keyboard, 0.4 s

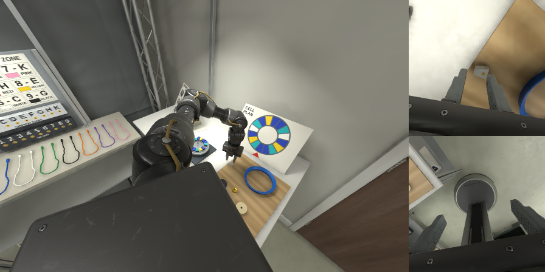R 268 388 -67, 0 100 0, 39 0 -92, 110. L 163 666 539, -1 100 0, 88 0 -48, 34. Base. Head 67 41. Camera 719, 0 66 75, 100 0 0

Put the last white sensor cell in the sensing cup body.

L> d3 f4 s3
